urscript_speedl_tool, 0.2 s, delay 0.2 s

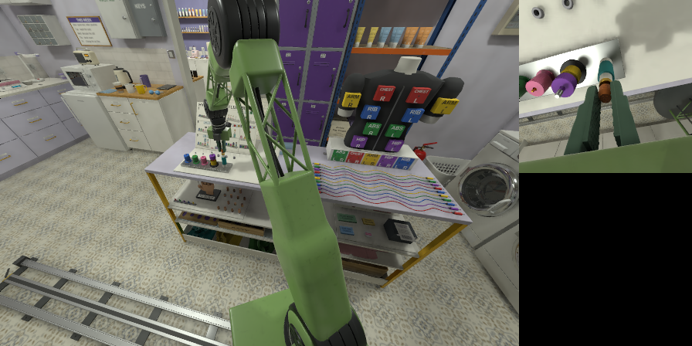R -202 521 803, 0 100 1, 98 0 -22, 15. Base. Head -16 40. Camera 1495, 0 64 77, 100 0 0

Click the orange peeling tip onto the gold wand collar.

speedl(in_tool([-0.001, 0.001, 0.026, 0.00, 0.00, 0.00]), a=5)
rq_move(234)
set_base([0.000, 0.000, 0.00])
set_head([0.00, 0.00])
